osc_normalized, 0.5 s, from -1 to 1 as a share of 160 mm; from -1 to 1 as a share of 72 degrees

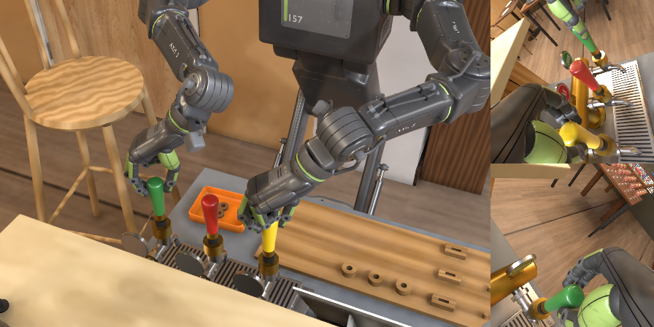R 628 -107 249, 0 0 -100, 42 -91 0, 23, tips 15 29 124, 24 66 125, 6 67 125, -10 43 56, -22 42 51. L 627 113 249, -1 -1 -100, -43 90 0, 22, tips 16 -29 124, 24 -65 125, 6 -67 125, -10 -43 56, -22 -42 51. Base. Camera 1284 384 985, -69 -33 -65, -42 91 -2

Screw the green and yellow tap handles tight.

[-0.001, -0.009, 0.000, -0.001, 0.001, 0.267, 0.30, -0.003, -0.063, 0.008, 0.001, 0.045, 0.006, -0.002, 0.050, 0.007, 0.001, -0.015, 0.013, -0.002, -0.006, 0.007, -0.003, 0.001, -0.001, -0.003, 0.002, 0.265, 0.34, 0.002, 0.066, 0.007, 0.001, -0.047, 0.006, 0.000, -0.040, 0.006, 0.002, 0.009, 0.014, -0.004, 0.004, 0.010, 0.000, 0.000, 0.000]
